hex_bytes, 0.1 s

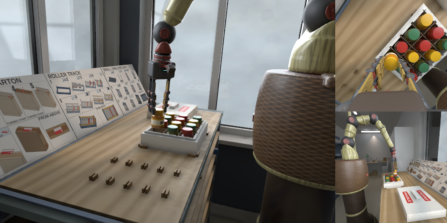R -24 227 914, -4 100 8, 89 -1 46, 40. Base. Camera 395, 1 26 97, 100 -6 0

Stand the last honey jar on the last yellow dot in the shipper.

7FA7FD82E800800800C23800800800
